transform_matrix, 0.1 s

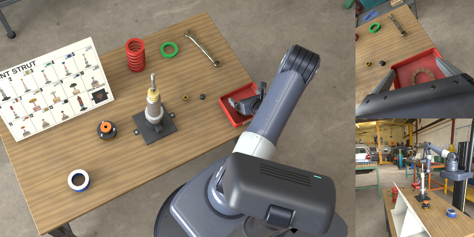R 328 -367 79, 66 -25 -71, -35 -94 1, 110. Base. Camera -39 360 1584, 28 -28 -92, -64 -77 4
matrix: 0.662 -0.349 0.663 0.328 -0.243 -0.937 -0.252 -0.367 0.709 0.006 -0.705 0.079; gripper: 0.110
base: 0.000 0.000 0.000

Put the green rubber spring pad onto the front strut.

matrix: 0.635 -0.332 0.697 0.373 -0.221 -0.943 -0.248 -0.357 0.740 0.004 -0.673 0.077
